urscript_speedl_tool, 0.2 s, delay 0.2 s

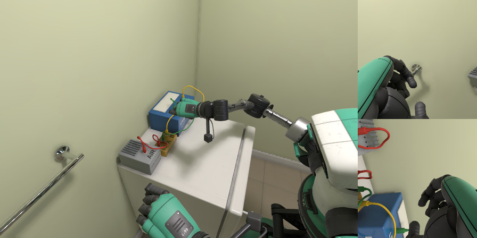R 5 483 626, -16 70 70, -97 -25 3, 15, tips 18 26 106, 17 68 107, 6 44 74, -10 40 66, -22 39 60. L -56 411 191, -47 76 45, 55 65 -52, 14, tips 17 -27 107, 17 -67 108, 6 -43 74, -10 -41 66, -21 -39 60. Base. Camera 1553, -1 63 78, 100 1 0

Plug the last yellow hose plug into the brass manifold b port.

speedl(in_tool([-0.017, -0.053, -0.060, -0.14, 0.26, 0.02]), a=5) # right
rq_move(215) # right
set_thumb([0.000, 0.000, 0.000]) # right
set_index([0.000, 0.000, 0.000]) # right
set_middle([0.000, 0.000, 0.000]) # right
set_ring([0.000, 0.000, 0.000]) # right
set_little([0.000, 0.000, 0.000]) # right
speedl(in_tool([0.000, 0.000, 0.000, 0.00, 0.00, 0.00]), a=5) # left
rq_move(218) # left
set_thumb([0.000, 0.000, 0.000]) # left
set_index([0.000, 0.000, 0.000]) # left
set_middle([0.000, 0.000, 0.000]) # left
set_ring([0.000, 0.000, 0.000]) # left
set_little([0.000, 0.000, 0.000]) # left
set_base([0.000, 0.000, 0.00])
